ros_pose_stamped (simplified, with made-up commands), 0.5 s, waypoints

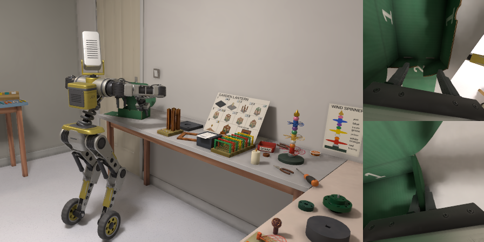R 507 -129 31, 52 4 -86, 9 -100 0, 9. L 471 99 82, -3 -1 -100, -99 11 3, 71. Base. Camera -1573 -1527 620, 86 44 -25, 46 -89 4
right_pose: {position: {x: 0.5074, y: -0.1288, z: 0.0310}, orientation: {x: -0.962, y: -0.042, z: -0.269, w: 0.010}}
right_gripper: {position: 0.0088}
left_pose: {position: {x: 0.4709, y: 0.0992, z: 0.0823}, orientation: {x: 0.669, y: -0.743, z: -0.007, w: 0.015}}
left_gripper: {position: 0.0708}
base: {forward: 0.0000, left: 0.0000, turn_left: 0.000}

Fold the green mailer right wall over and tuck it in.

right_pose: {position: {x: 0.5086, y: -0.1280, z: 0.0241}, orientation: {x: -0.963, y: -0.038, z: -0.267, w: 0.013}}
right_gripper: {position: 0.0062}
left_pose: {position: {x: 0.4709, y: 0.0999, z: 0.0784}, orientation: {x: 0.667, y: -0.745, z: -0.013, w: 0.010}}
base: {forward: 0.0002, left: -0.0001, turn_left: -0.001}
